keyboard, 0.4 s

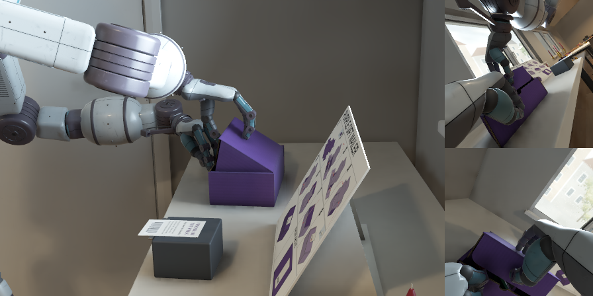R 12 399 1531, 30 95 -5, 94 -30 -16, 48, tips 22 23 153, 30 90 155, 6 92 154. L -50 494 1595, 39 74 -55, -43 67 61, 0, tips 21 -52 153, 30 -67 155, 6 -63 154. Base. Camera 543, -1 27 96, 100 4 0

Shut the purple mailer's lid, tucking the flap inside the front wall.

R> a9 f17 w1 k1 l4 x1 thumb -1 -1 0 index 0 1 -1
